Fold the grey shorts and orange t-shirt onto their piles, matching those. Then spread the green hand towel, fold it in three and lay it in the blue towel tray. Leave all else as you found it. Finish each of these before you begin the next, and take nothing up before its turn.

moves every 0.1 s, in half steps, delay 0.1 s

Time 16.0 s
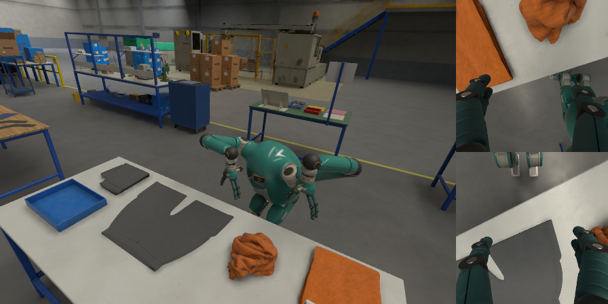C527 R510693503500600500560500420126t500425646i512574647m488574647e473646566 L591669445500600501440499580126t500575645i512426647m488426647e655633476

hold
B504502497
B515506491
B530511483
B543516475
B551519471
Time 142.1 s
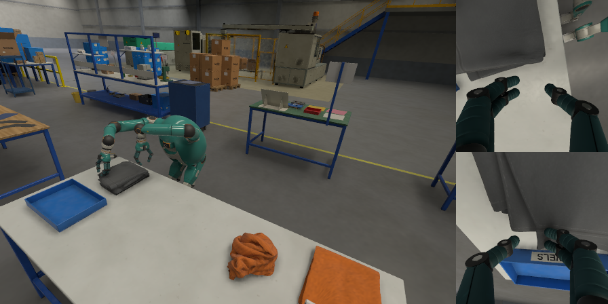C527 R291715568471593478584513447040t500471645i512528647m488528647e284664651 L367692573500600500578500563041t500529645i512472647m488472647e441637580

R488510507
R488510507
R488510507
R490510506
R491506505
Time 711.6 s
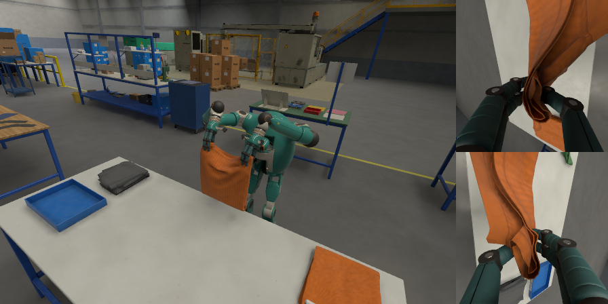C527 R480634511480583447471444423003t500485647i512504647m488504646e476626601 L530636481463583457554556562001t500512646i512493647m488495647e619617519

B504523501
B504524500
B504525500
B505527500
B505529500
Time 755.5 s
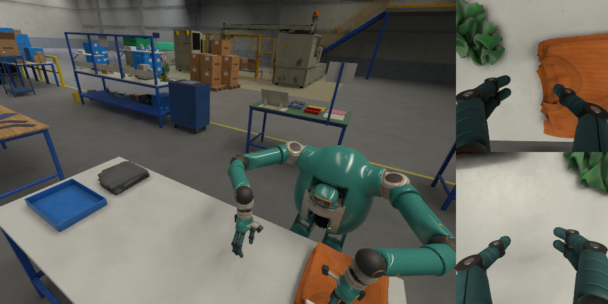C527 R521692410508598482436491424070t500456646i512543647m488543647e517643495 L586692355481598505564509577070t500544645i512457646m488457646e670642367

B505465480
B505467481
B505469483
B504472485
B503476486
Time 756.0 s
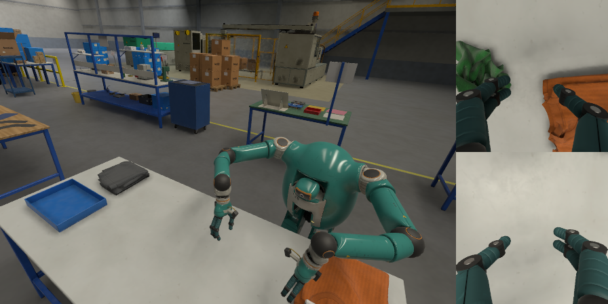C527 R500692428507598481431491429070t500456646i512543647m488543647e503643513 L562692369481598506569509572070t500544645i512457646m488457646e647642375

B503480488
B503485491
B502489494
B501493496
hold
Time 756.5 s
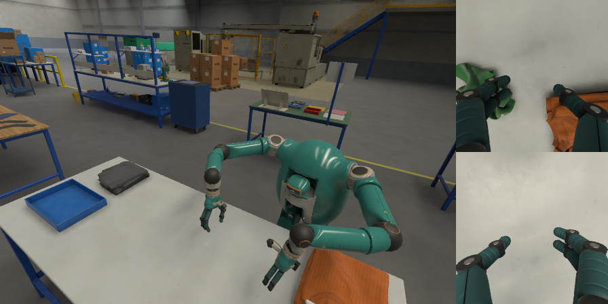C527 R492692437506598481428491431070t500456646i512543647m488543647e497643522 L551692376482598506571509570070t500544645i512457646m488457646e636642379

hold
hold
hold
hold
L500500500t500499500i500501500
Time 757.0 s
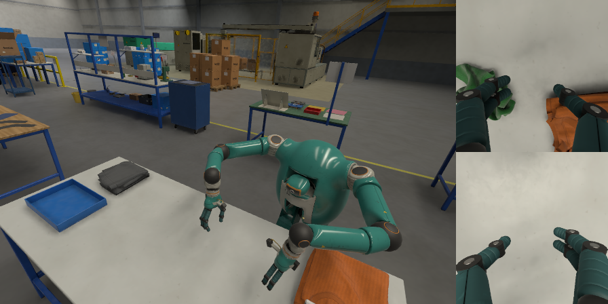C527 R492692437506598481428491431070t500456646i512543647m488543647e497643522 L551692376481598507571509570070t500544645i512457646m488457646e636642379

L503498491500496503500
L505494483499490504500m500501500
L508492474499486507500t500495500i500504500m500504500
L511490466499482510500t500496500
L512490459497478511500t500490500i500507500m500507500
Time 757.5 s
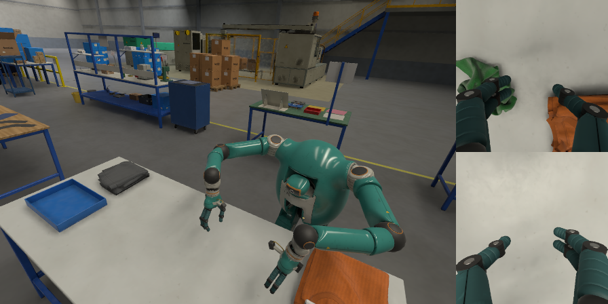C527 R492692437506598481428491431070t500456646i512543647m488543647e497643522 L553691370476597504563513576064t500540645i512460646m488460646e641642378

L512490456497474511500t500497500i500503500m500503500
L509492456497474511500t500494500i500505500m500505500
L507494456497474511500t500500501i500502500m500502500
L504496456497474511500t500496500i500503500m500503500
L504498456497474511500t500499500i500502500m500503500
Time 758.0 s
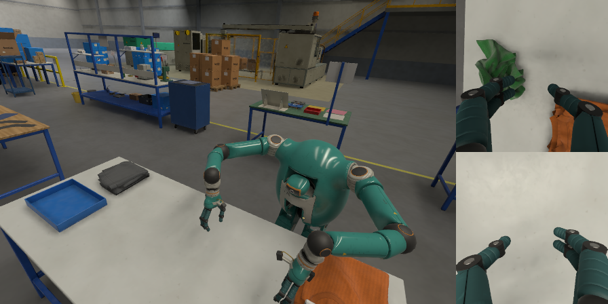C527 R492692437506598481428491431070t500456646i512543647m488543647e497643522 L555689358466594494541520589053t500535646i512465647m488465646e647642377

L501498459496474513500t500495499i500503500m500503500
L497498460497474514500t500498500i500503500m500503500
L494500460499474513500t500495499i500504499m500503499
L490502462497476511500t500488497i500509498m500509498
L487504465500476514500t500501500i500501500m500501500
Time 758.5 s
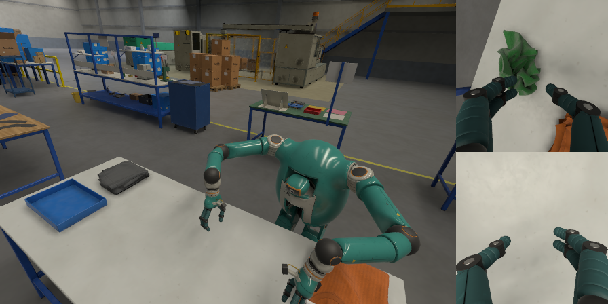C527 R492692437506598481428491431070t500456646i512543647m488543647e497643522 L553688347458589483516526595041t500528644i512470646m488470646e649644377

L485506463503478517500t500504501m500499501
L487514462506478517500e499510501
L484520462507480518500
L481526462507480518500
L481532462506480517500
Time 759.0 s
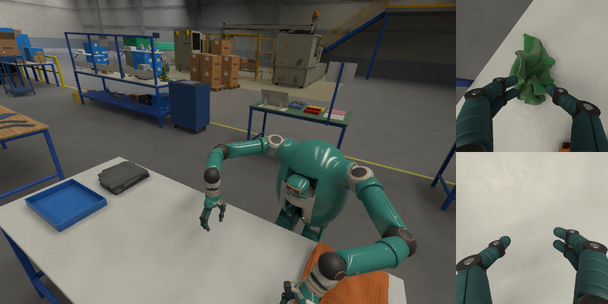C527 R492692437506598481428491431070t500456646i512543647m488543647e497643522 L548692337448583479492521598045t500531645i512470646m488469646e648648378

L483530463506480517500
L485528469504482516500
L487524476504486513500
L491518483503492508500
L496508490501496504500
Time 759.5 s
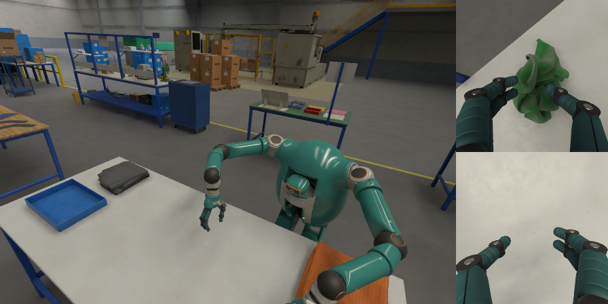C527 R492692437506598481428491431070t500456646i512543647m488543647e497643522 L544699329441577474476514596045t500531645i512470646m488469646e645654379

hold
L500500500
hold
L500502500t500499500m500501500
L499504499i500501500
L497508500t500500501i500500501m500500501
L494510500t500496499i500503499m500503499
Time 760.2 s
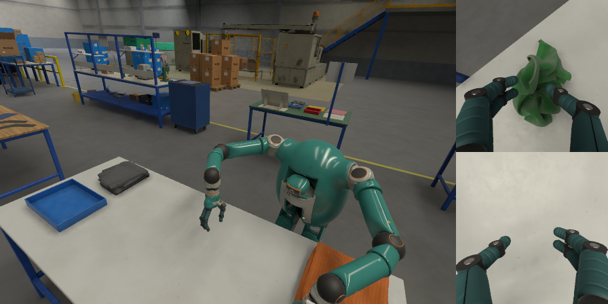C527 R492692437506598481428491431070t500456646i512543647m488543647e497643522 L544700328441577474476514596044t500531645i512470646m488470646e644655379

L494514500t500498500i500503500m500503500
L493518499500498500500t500493498i500505499m500506499
L491520497t500498500i500502500m500502500
L491520497t500495499i500503499m500503499
L493518496t500490497i500508498m500508498
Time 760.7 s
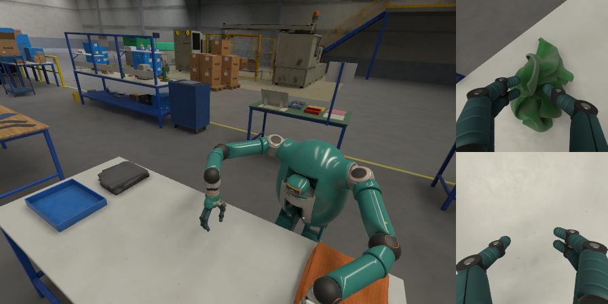C527 R492692437506598481428491431070t500456646i512543647m488543647e497643522 L542704328441577474475514596035t500526645i512474646m488474646e641657381

L491518497t500499500i500501500m500501500
L490518496t500492498i500506499m500507499
L490516496t500503503i500500502m500500502
L490514496t500497500i500502500m500502500
L493510496t500489497i500509498m500509498
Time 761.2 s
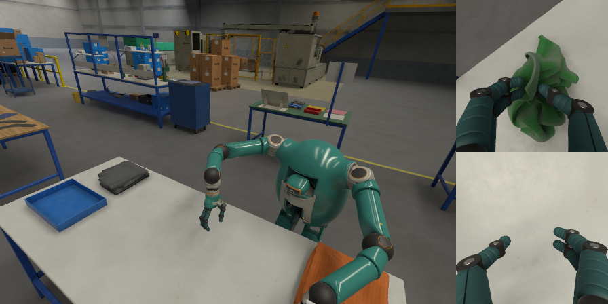C527 R492692437506598481428491431070t500456646i512543647m488543647e497643522 L539709327441577474475514596024t500520644i512479646m488479646e637659382

L494508497t500498500i500502500m500502500
Lt500504502i500499501m500498501
hold
Lt500503501m500498501
Lt500496499i500502500m500503500
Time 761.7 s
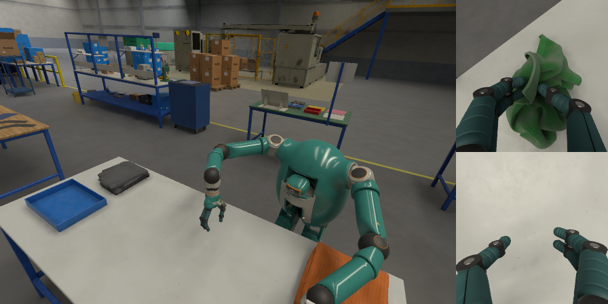C527 R492692437506598481428491431070t500456646i512543647m488543647e497643522 L538710326441577474475514596021t500518645i512481646m488481646e635660383

Lt500499500i500502500m500502500
Lt500494498i500504499m500504499
Lt500499500i500502500m500502500
Lt500496499i500503499m500503499
Lt500488496i500510497m500510497
Lt500499500i500501500m500502500
Lt500492497i500507498m500508498
Lt500505503i500496502m500497502
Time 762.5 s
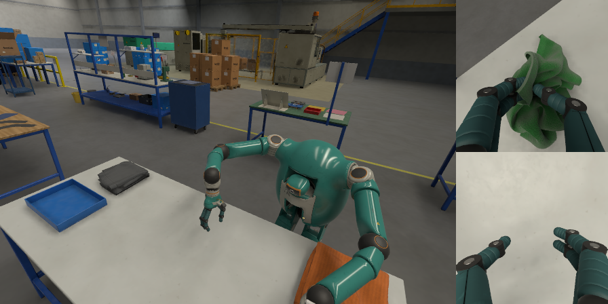C527 R492692437506598481428491431070t500456646i512543647m488543647e497643522 L538710326441577474475514596006t500511643i512488645m488488645e635660383

Lt500499500i500501500m500501500
Lt500493497i500506498m500505498
Lt500483492i500513495m500513495
Lt500477487i500519492m500519491
Lt500478487i500518492m500519491
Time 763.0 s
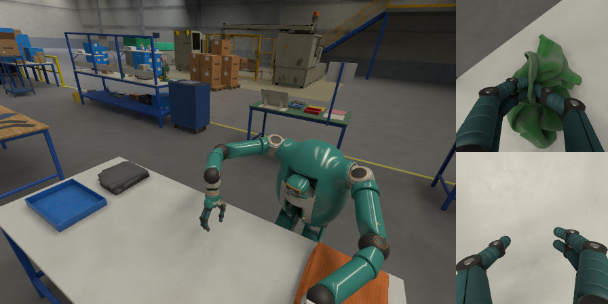C527 R492692437506598481428491431070t500456646i512543647m488543647e497643522 L539710326441577474475514596000t500507642i512490645m488490645e635660383

Lt500478487
Li500519491
Lm500520491
hold
hold
Lt500477486m500520490
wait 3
Li500520490
L499496501
L499484501501500501500
L500468503503500503500
L500452506504500504500
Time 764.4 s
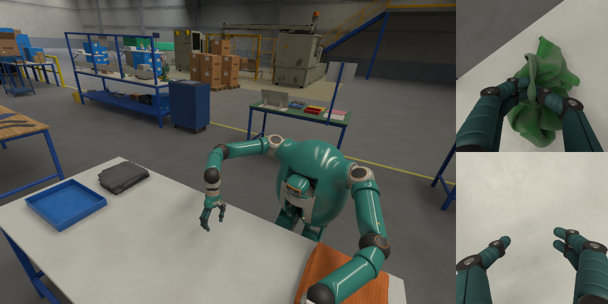C527 R492692437506598481428491431070t500456646i512543647m488543647e497643522 L538707327441576474475512596000t500506642i512490645m488491645e636658382

L499442507507500504500
L496432510509500506500e513468490
L499426513510500507500e514466489
L499426516507502507500e514470491
L497424517506506506500e508470494
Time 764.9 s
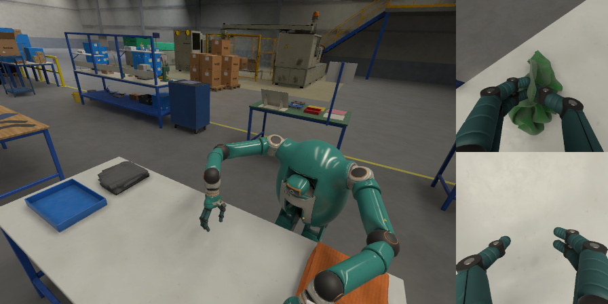C527 R492692437506598481428491431070t500456646i512543647m488543647e497643522 L538688330436574480475504597000t500506642i512490645m488491645e640651379

L496428521504510504500
L495432526501512504500
L495428528500514503500m500520490
L495430531500514503500
L493430535500514503500
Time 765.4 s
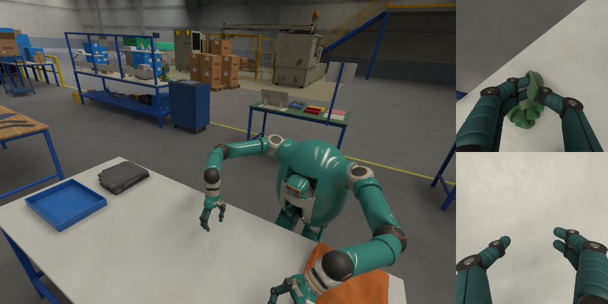C527 R492692437506598481428491431070t500456646i512543647m488543647e497643522 L537669337432573488485502599000t500505642i512490645m488491645e641643378

L495432537500514503500
L496432538500514503500
L498434540501512501500
L496436541501512501500e500468500
L496436541500514503500
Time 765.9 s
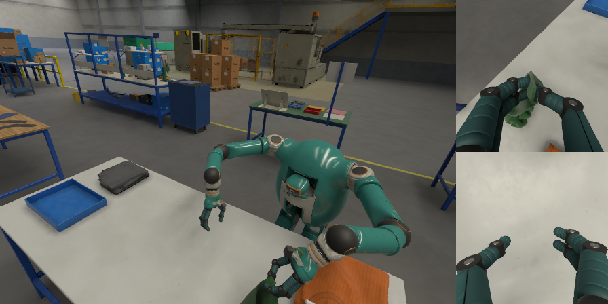C527 R492692437506598481428491431070t500456646i512543647m488543647e497643522 L536651348430571497497502600000t500505642i512490645m488491645e641636378

L499438541501514501500
L501436542501514501500
L499438544501516501500
L499440547501516501500
L501440548500514500500
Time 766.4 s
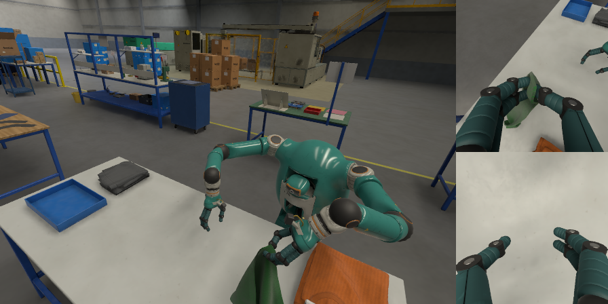C527 R492692437506598481428491431070t500456646i512543647m488543647e496643522 L536634360429570507511501599000t500505642i512490645m488491645e639629379

L502440549500514500500
L502442552501514501500
L503444554503514500500
L505444555503514500500
L505444555501514501500e493468510
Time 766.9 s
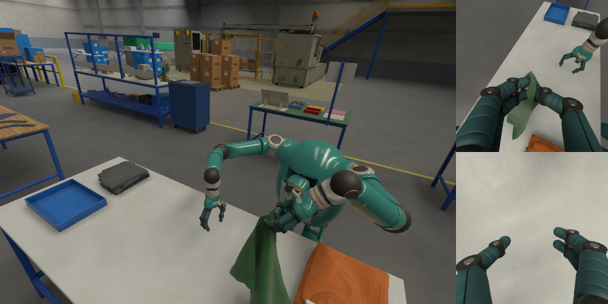C527 R492692437506598481428491431070t500456646i512543647m488543647e496643522 L537618375431570516524500597000t500505642i512491645m488492645e636622381

L505448555500514500500
L508448555500514500500
L506452554501516501500
L508450555501516501500
L509452556501516501500
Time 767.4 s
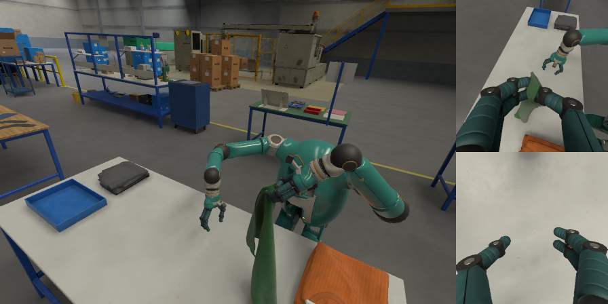C527 R492692437506598481428491431070t500456646i512543647m488543647e497643522 L539605390433570526537500593000t500505642i512491645m488492645e633614384

L509452559501516501500
L509454559501516501500
L511456561501516501500
L512458562501516501500
L515460562503516503500
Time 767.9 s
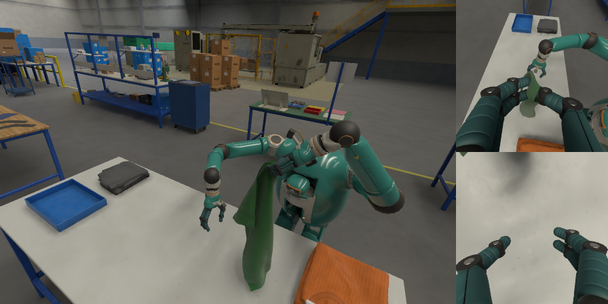C527 R492692437506598481428491431070t500456646i512543647m488543647e497643522 L542592407437568536550500587000t500505642i512491645m488492645e629608387

L513464558501514501500
L512470551501512501500
L509476539501510501500
L506486525501508501500
L503492511
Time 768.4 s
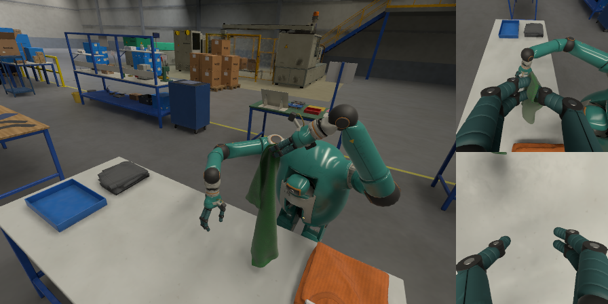C527 R492692437506598481428491431070t500456646i512543647m488543647e497643522 L545585419440567544559500581000t500505642i512491645m488492645e626605390

hold
hold
hold
hold
hold
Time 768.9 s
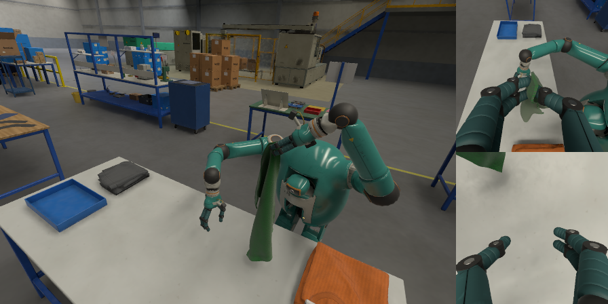C527 R492692437506598481428491431070t500456646i512543647m488543647e497643522 L545585419440567544559500581000t500505642i512491645m488492645e626605390

hold
hold
hold
hold
hold
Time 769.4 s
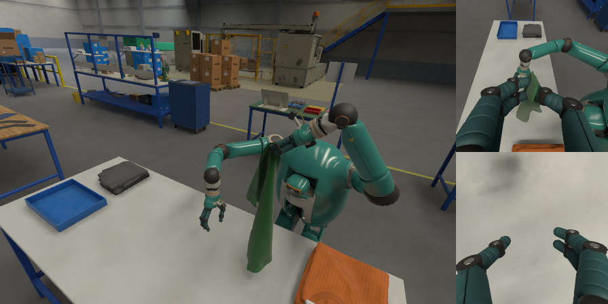C527 R492692437506598481428491431070t500456646i512543647m488543647e497643522 L545585419440567544559500581000t500505642i512491645m488492645e626605390

hold
hold
hold
hold
hold
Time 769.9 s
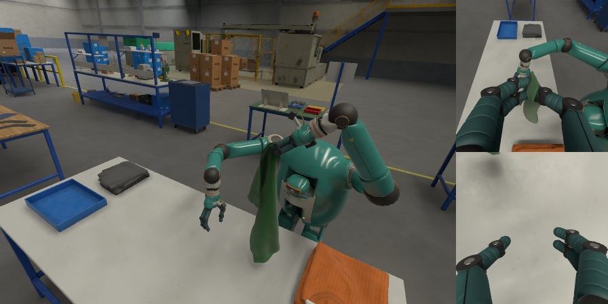C527 R492692437506598481428491431070t500456646i512543647m488543647e497643522 L545585419440567544559500581000t500505642i512491645m488492645e626605390

hold
hold
hold
hold
hold
